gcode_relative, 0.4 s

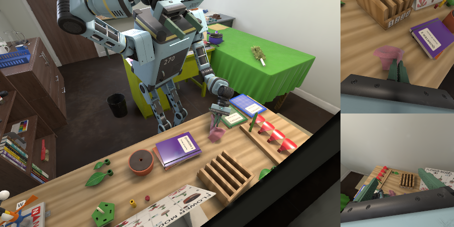R 458 -281 628, 86 12 -50, 17 -98 6, 110. L 540 -99 71, 23 -65 -72, -91 -41 8, 4. Base. Camera 819 -727 796, -53 49 -69, 71 71 -4

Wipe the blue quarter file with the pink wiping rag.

T2 G91 G1 X35.9 Y87.1 Z-1.8 A0.8 B-0.2 C9.1 S0.0
